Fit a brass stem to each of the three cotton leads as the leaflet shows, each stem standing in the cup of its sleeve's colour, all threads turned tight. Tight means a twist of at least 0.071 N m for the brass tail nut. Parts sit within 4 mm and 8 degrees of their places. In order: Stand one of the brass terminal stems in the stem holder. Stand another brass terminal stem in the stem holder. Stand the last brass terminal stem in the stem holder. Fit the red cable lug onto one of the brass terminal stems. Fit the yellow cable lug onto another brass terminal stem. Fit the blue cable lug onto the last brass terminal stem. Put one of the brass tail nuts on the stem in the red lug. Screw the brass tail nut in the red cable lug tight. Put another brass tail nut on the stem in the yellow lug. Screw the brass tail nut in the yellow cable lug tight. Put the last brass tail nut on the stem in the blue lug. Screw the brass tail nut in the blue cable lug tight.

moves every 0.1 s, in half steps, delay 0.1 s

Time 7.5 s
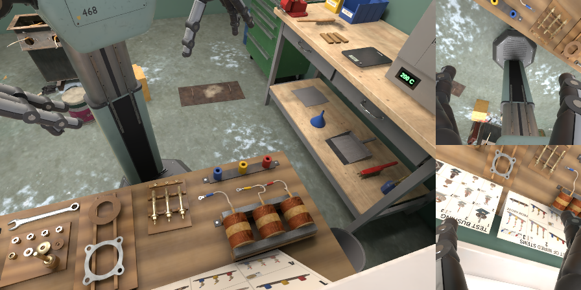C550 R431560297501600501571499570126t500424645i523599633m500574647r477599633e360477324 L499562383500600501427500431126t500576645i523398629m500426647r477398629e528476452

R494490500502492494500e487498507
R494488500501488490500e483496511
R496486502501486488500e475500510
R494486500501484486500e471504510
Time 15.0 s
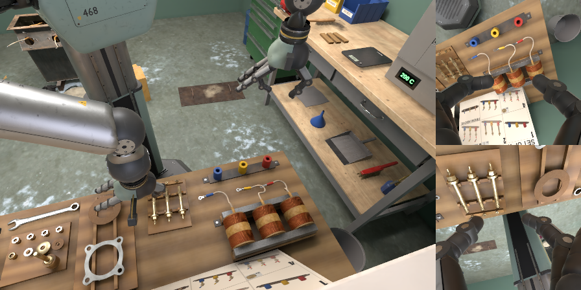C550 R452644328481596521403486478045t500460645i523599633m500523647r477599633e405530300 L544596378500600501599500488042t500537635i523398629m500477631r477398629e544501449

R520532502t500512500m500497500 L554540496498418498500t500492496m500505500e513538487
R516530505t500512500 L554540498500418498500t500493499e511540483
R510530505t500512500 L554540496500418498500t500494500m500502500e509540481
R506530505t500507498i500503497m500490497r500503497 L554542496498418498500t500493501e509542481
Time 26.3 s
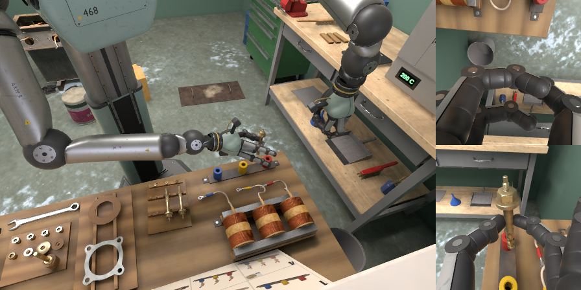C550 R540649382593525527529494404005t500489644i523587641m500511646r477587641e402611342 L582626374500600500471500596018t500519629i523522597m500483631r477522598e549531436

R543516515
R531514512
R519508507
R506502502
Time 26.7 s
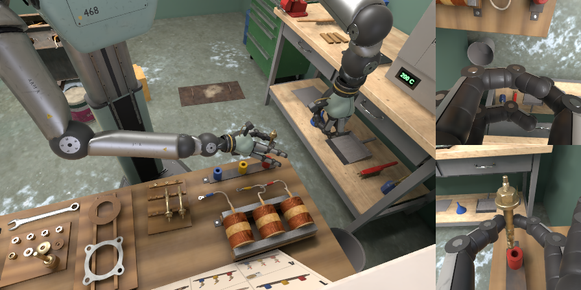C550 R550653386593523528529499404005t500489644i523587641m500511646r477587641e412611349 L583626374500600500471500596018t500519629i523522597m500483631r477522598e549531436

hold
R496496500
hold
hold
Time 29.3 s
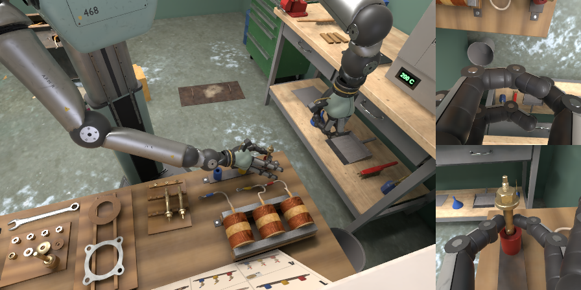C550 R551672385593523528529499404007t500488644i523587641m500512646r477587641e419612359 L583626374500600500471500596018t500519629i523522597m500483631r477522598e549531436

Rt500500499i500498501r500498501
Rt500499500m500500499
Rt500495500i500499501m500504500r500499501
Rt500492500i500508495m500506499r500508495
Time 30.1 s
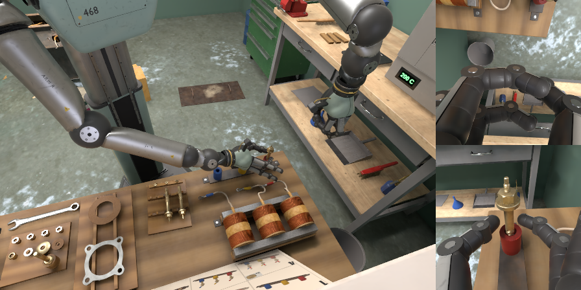C550 R551671385593523528529499404022t500480645i523594637m500519646r477594637e419612359 L583626374500600500471500596018t500519629i523522597m500483631r477522598e549531436

Ri500506495r500506495
Ri500507494m500499500r500507494
Ri500504496r500504496
Ri500504496r500504496
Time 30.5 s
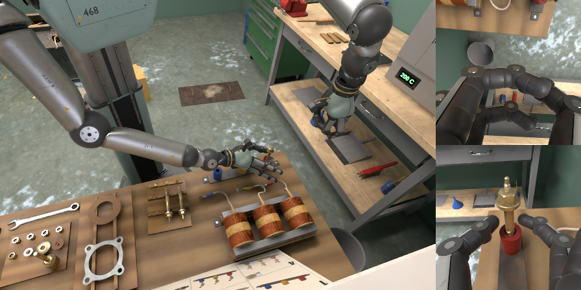C550 R551672385593523528529499404023t500479645i523599633m500520646r477599633e419612359 L583626374500600500471500596018t500519629i523522597m500483631r477522598e549531436

hold
hold
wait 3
R496496500
hold
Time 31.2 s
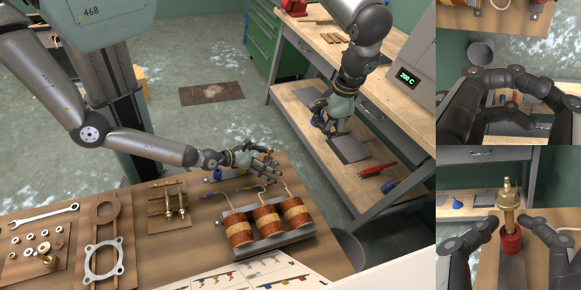C550 R551672385593523528529499404022t500479645i523602629m500519646r477602629e419612359 L582626374500600500471500596018t500519629i523522597m500483631r477522598e549531436

hold
hold
hold
R477492494e482500479
R459486489496500500500e459506463
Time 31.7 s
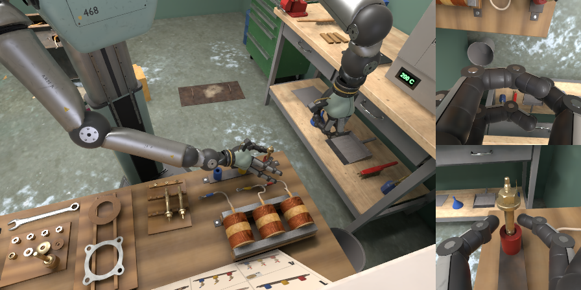C550 R550671385593523528529499404022t500479645i523602629m500519646r477602629e419612358 L583626374500600500471500596018t500519629i523522597m500483631r477522598e549531436

R451478486482500499500e448504456
R455468490466498499500
R461460491446496500500
R467456495428492502500
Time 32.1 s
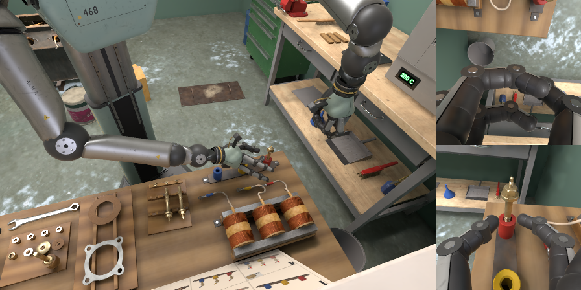C550 R541666382593529523530480407022t500479645i523602629m500519646r477603629e408612349 L582626374500600500471500596018t500519628i523522597m500483631r477522598e549531436

R471454492422486506500
R469456488420482508500e505458435
R465464487423478512500e513452437
R462472483421476514500e515448443
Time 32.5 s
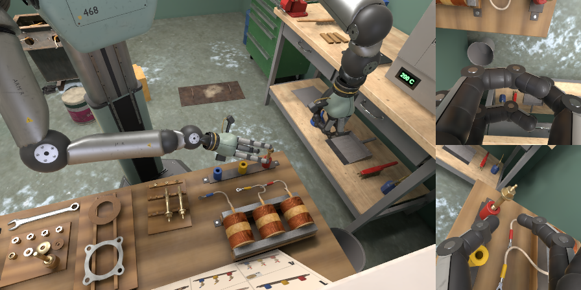C550 R534657380589544512541434437022t500479645i523603629m500519646r477603629e404606336 L583626374500600500471500596018t500519629i523522597m500483631r477522598e549531436

R460480477423470518500e518446446
R458488475427466520500e520444448
R456496472432462524500e520442452
R453498470432458526500e523440458
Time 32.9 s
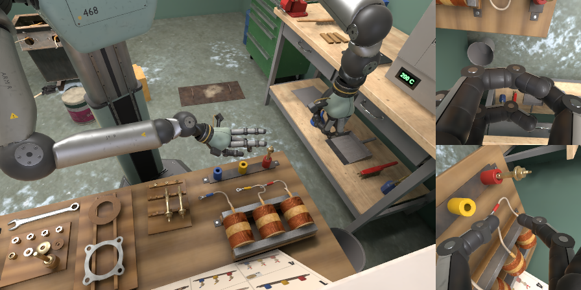C550 R525654375580559503560420492022t500479645i523603629m500519646r477603629e407595324 L582626374500600500471500596018t500519629i523522597m500483631r477522598e549531436

R453500468436456527500e523440464
R453502468440452529500e526442470
R453502468442446531500e528442476
R453502468446444532500e533442481
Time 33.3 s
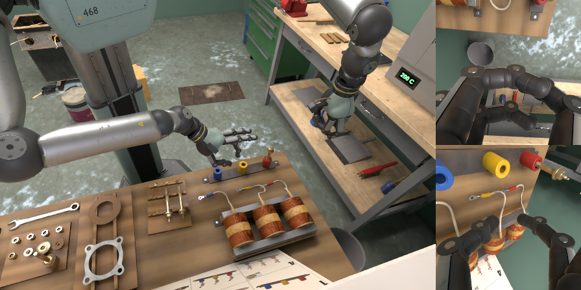C550 R515655368567574497565442549022t500479645i523603629m500519646r477603629e412582315 L582626374500600500471500596018t500519629i523522597m500483631r477522598e549531436

R453502470451440534500e535442485
R453502470457438534500e535442489
R455502470463436533500e533438489
R453502470465434535500
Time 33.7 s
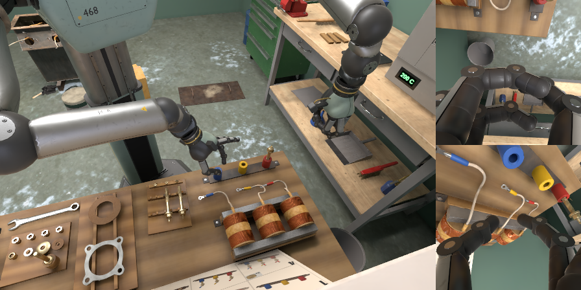C550 R505656361551586495540482590022t500479645i523603629m500519646r477603629e418569311 L582626374500600500471500596018t500519629i523522597m500483631r477522598e549531436

R453502470471432534500
R455502470475430532500
R453502468481426532500
R453504468484424531500
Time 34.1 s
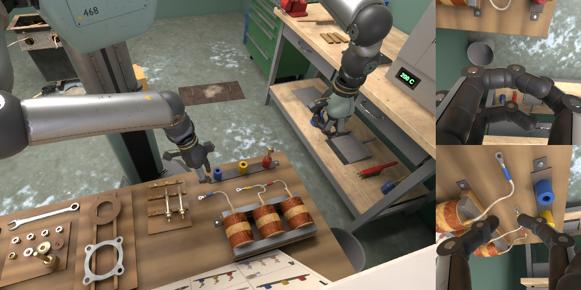C550 R495657354532595496489508599022t500479645i523603629m500519646r477603629e423557309 L582626374500600500471500596018t500519629i523522597m500483631r477522598e549531436

R453504468490424529500e512458499
R453502470494424527500e510460499
R453502470500420524500e508464499
R455504470504420524500
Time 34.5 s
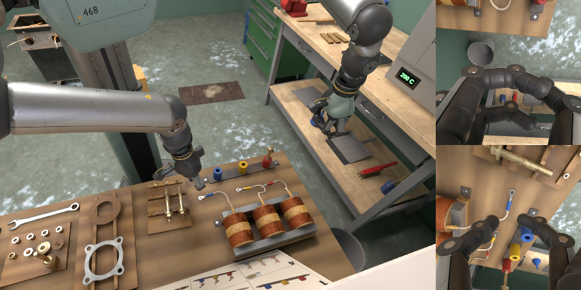C550 R485658347513599503435506575022t500479645i523603629m500519646r477603629e424548308 L582626374500600500471500596018t500519629i523522597m500483631r477522598e549531436

R455502468508420521500
R453502468513420517500
R456506472517422515500
R462508475519428510500
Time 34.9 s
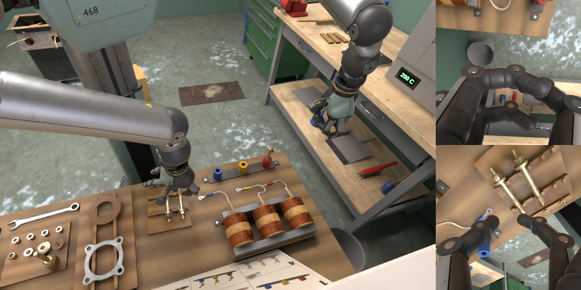C550 R475659340494599512403491524022t500479645i523603629m500519646r477603629e425542308 L583626374500600500471500596018t500519629i523522597m500483631r477522598e549531436

R466514483521440508500e504518504
R471522486519452507500e504526506
R474536496510472503500e502534506
R478544502e492544503
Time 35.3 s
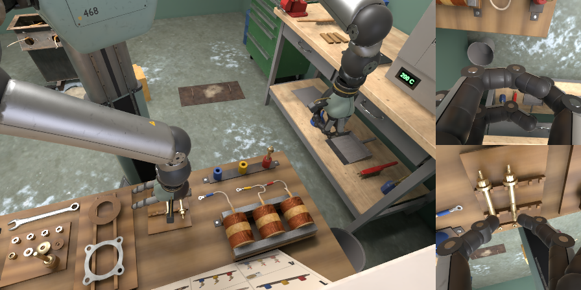C550 R468663336482596521403486481022t500479645i523603629m500519646r477603629e425543309 L582626374500600500471500596018t500519629i523522597m500483631r477522598e549531436

R483542507e492546503
R489532507e500530506
R494516504
hold
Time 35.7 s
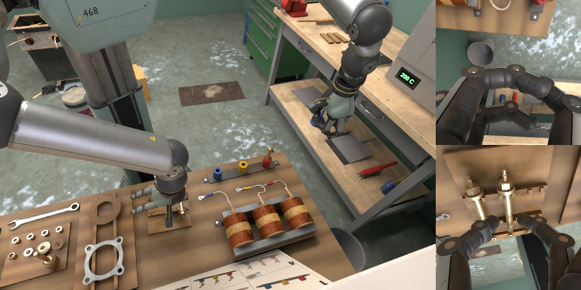C550 R465672338481596521403486480022t500479645i523603629m500519646r477603629e424551309 L582626374500600500471500596018t500519629i523522597m500483631r477522598e549531436

R498500502
hold
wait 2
R494514504
R493532507502498498500
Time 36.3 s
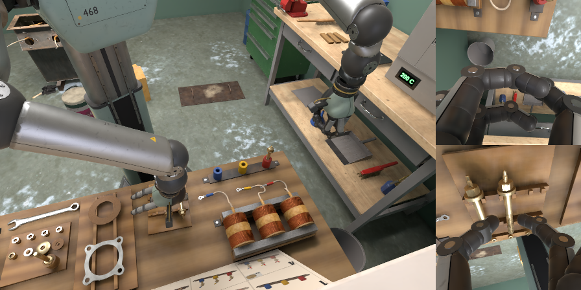C550 R465672338482596521403486480022t500479645i523603629m500519646r477603629e424552309 L582626374500600500471500596018t500519629i523522597m500483631r477522598e549531436

R491536507
R492530505
R493524507
R494516504
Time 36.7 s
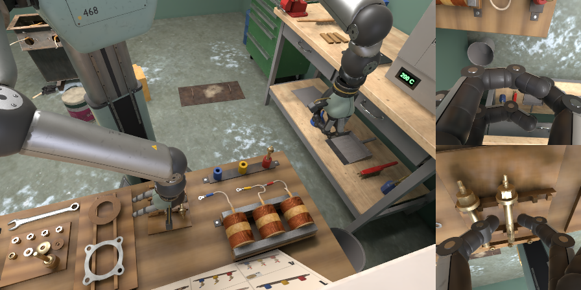C550 R464679339482596521403487479022t500479645i523603629m500519646r477603629e425557311 L582626374500600500471500596018t500519629i523522597m500483631r477522598e549531436

R496508502
R498502502
hold
hold
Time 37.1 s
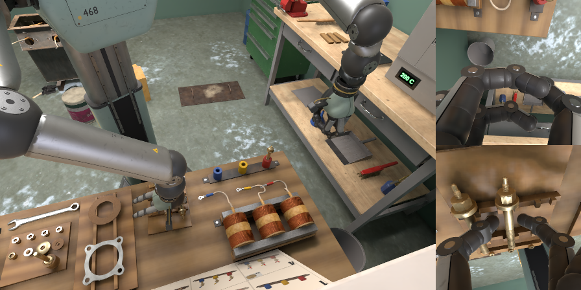C550 R464682340482596521403487479022t500479645i523603629m500519646r477603629e425558311 L582626374500600500471500596018t500519629i523522597m500483631r477522598e549531436

Rt500501500m500499500
Rt500504500m500496500
hold
Rt500504500m500496500
Rt500504500m500496500
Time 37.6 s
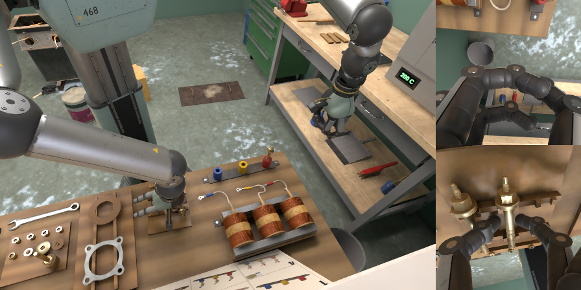C550 R464682340482596521403487479016t500482645i523603629m500516646r477603629e425558311 L582626374500600500471500596018t500519629i523522597m500483631r477522598e549531436

Rt500504500m500496500
Rt500504500m500495500
R498498500t500504500m500501500
Rt500504501m500501500
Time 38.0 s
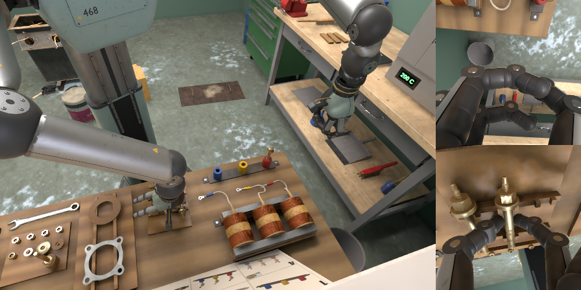C550 R464682340482596521403487479010t500486645i523603629m500513647r477603629e425558311 L582626374500600500471500596018t500519628i523522597m500483631r477522598e549531436

Rt500503499i500499501m500492497r500499501
Rt500511495i500496503m500478490r500496503
Rt500518490i500494505m500467482r500494505
Rt500520489i500494505m500468481r500494505
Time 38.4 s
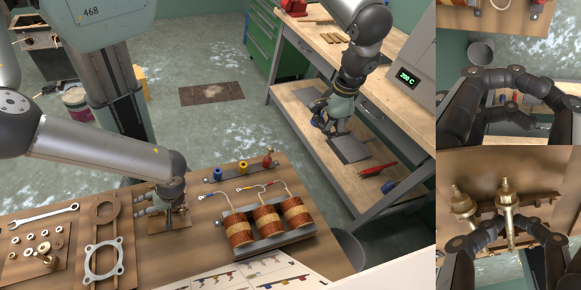C550 R464682340482596521403487479006t500488645i523601630m500512646r477601630e425558311 L582626374500600500471500596018t500519629i523522597m500483631r477522598e549531436

Rt500520489i500494505m500468482r500494505
Ri500494505r500494505
Ri500493505r500493505
Ri500493504r500493504
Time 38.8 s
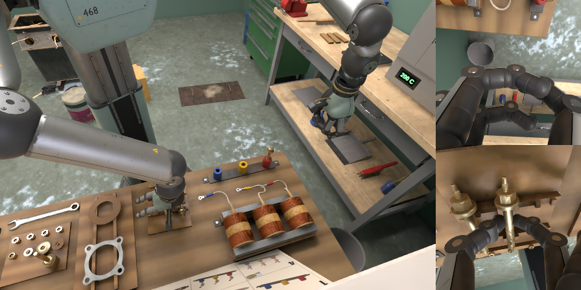C550 R464682340482596521403487479005t500488644i523594636m500511646r477594636e425558311 L582626374500600500471500596018t500519629i523522597m500483631r477522598e549531436

R498494500i500493504r500493504
R498476502i500493504r500493504
R498458502498504500500i500493504r500493504
R500450502494516498500i500493504r500493504
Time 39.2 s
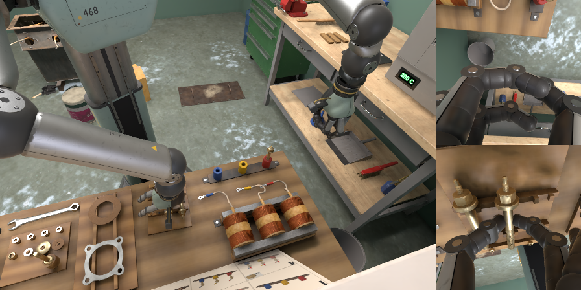C550 R464678340482596521403487479005t500488644i523586641m500511646r477586641e425557311 L582626374500600500471500596018t500519629i523522597m500483631r477522598e549531436

R502450506488532497500i500493503r500493503
R505452508482554495500
R507458509479570492500
R507460511481578488500e460492481
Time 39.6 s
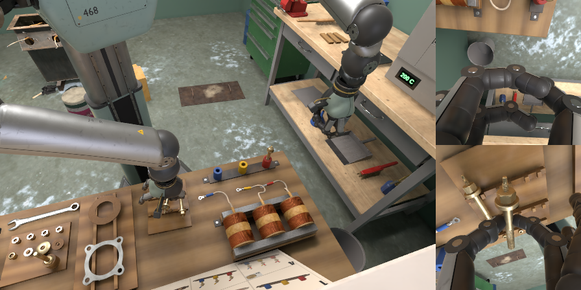C550 R465668341491598515401489511005t500488644i523578645m500511646r477578645e419552306 L582626374500600500471500596018t500519628i523522597m500483631r477522598e549531436

R509460513485580485500e465496485
R511462513490582481500e463502487
R513466513494582480500e463506487
R515470515500582478500e469510492
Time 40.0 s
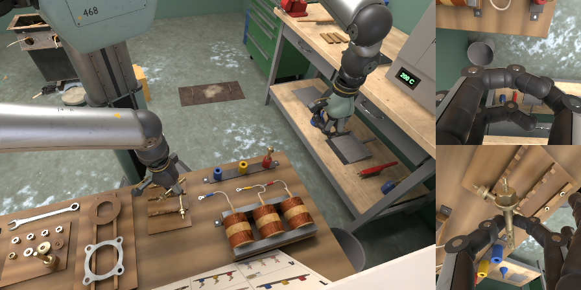C550 R468660343509599505426503567005t500488644i523577645m500511646r477577645e410551303 L582626374500600500471500596018t500519629i523522597m500483631r477522598e549531436

R517474517504578476500e472518496
R520478520508578473500e470526496
R524482522514580471500e472530500
R526488524520578470500
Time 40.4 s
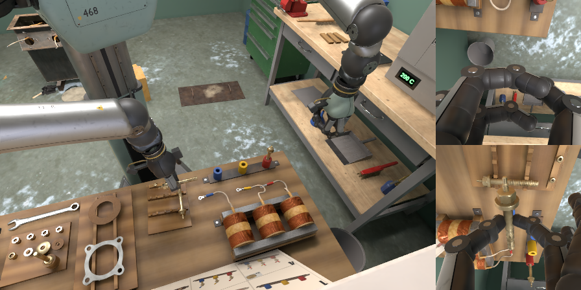C550 R473655346528596498478508597005t500488644i523577645m500511646r477577645e403554301 L582626374500600500471500596018t500519629i523522597m500483631r477522598e549531436

R528492524524574470500
R530496524530570469500
R532496525533570467500
R532496525537568467500e459548511
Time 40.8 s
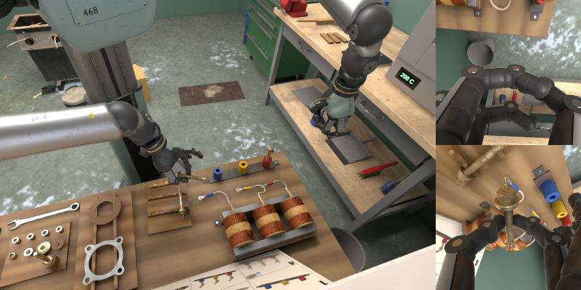C550 R481653351546589496533487593005t500488644i523577645m500511646r477577645e396564302 L582626374500600500471500596018t500519629i523522597m500483631r477522598e549531436

R530496528543566466500e455548514
R532496527550562468500e453550518
R532496525554558468500e456550522
R532496523556552469500
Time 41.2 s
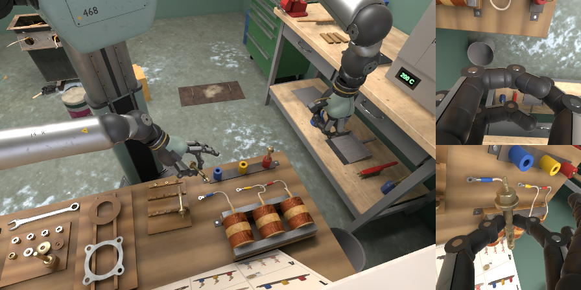C550 R488652357563577497565449557005t500488644i523577645m500511646r477577645e387575305 L582626374500600500471500596018t500519629i523522597m500483631r477522598e549531436

R532496523558550469500
R534496525562548471500
R534496527566544473500e483546532
R534496527570538474500e488542531
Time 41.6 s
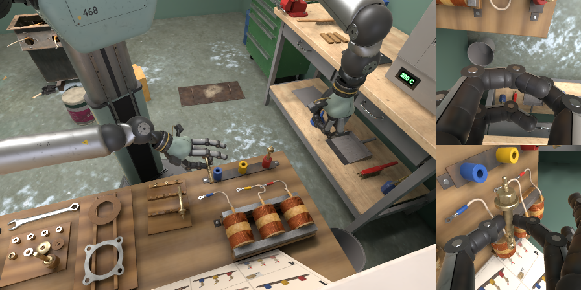C550 R496652361577564501564423500005t500488644i523577645m500511646r477577645e380586312 L582626374500600500471500596018t500519629i523522597m500483631r477522598e549531436

R534496525572534476500t500520489m500470483e490540531 L498498502
R534496523575530480500e495538533
R534496525579528482500e499538534
R532496525581524485500e505534532
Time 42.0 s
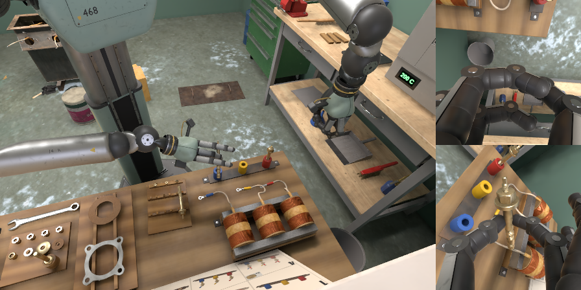C550 R504651366588547511544431443005t500488644i523577645m500511646r477577645e378594318 L582626374500600500471500596018t500519629i523522597m500483631r477522598e549531436

R532498525579520490500
R532500521578514494500
R534502519576510496500
R536504519560506497500
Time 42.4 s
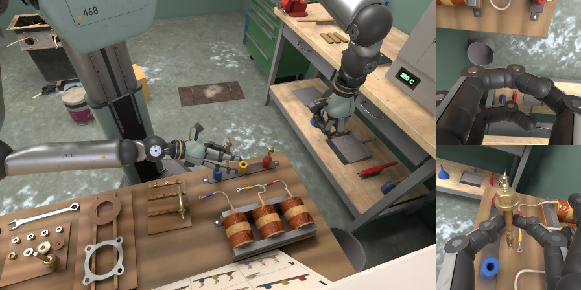C550 R512651371592531522531475408005t500488644i523577645m500511646r477577645e379602326 L582626374500600500471500596018t500519629i523522597m500483631r477522598e549531436

R540510521540502499500
R546514520522500500500e550516524
R547518516e554512522
R539516515e546510520
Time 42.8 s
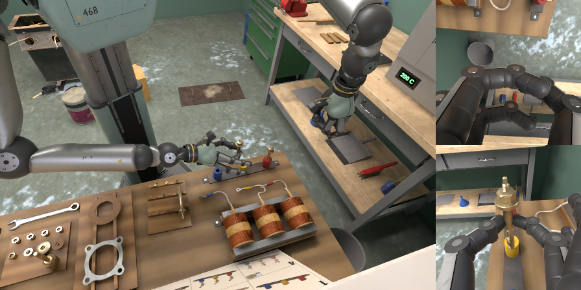C550 R522653376593524528529500404005t500488644i523577645m500511646r477577645e386607332 L582626374500600500471500596018t500519629i523522597m500483631r477522598e549531436

R527512510e533506515
R512506505e519502509
Re508500501
hold
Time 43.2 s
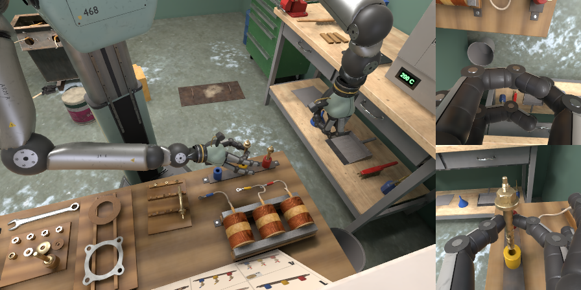C550 R527656378593524528529500404005t500488644i523577645m500511646r477577645e393608336 L583626374500600500471500596018t500519629i523522597m500483631r477522598e549531436

hold
R498504498
R498510498498500498500
R498514500
